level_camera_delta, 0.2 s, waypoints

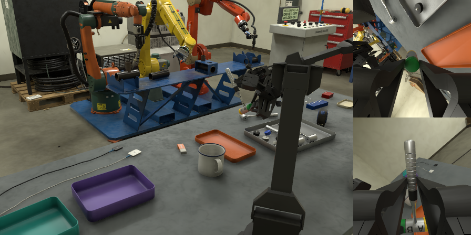R 223 356 1173, -87 10 -49, -34 59 73, 15. L 272 419 1097, -35 62 70, -31 63 -71, 23. Camera 582, 0 39 92, 100 -1 0

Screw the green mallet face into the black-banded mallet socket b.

R500500500500500500490 L500500500499501502490
